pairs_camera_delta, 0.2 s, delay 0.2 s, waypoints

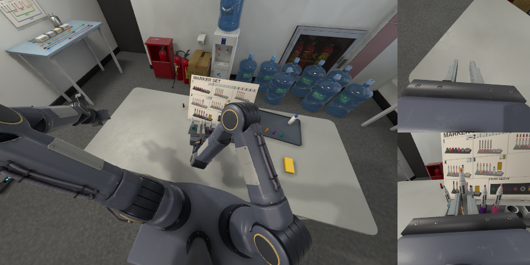R 15 -28 779, 6 -72 69, 100 7 -1, 14. L -510 -78 719, -19 -4 98, 95 -27 18, 26. Base. Head 14 56. Camera 760, 0 -56 -83

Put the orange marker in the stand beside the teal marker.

R: position x=-12 y=+11 z=+6 rotation rx=+5.7 ry=+0.9 rz=-1.9 grip=-14 | L: position x=+0 y=+0 z=+0 rotation rx=+0.5 ry=-0.2 rz=+0.2 | base forward=+0 left=+0 turn_left=+0.0 | head pan=-0.1 tilt=+0.0
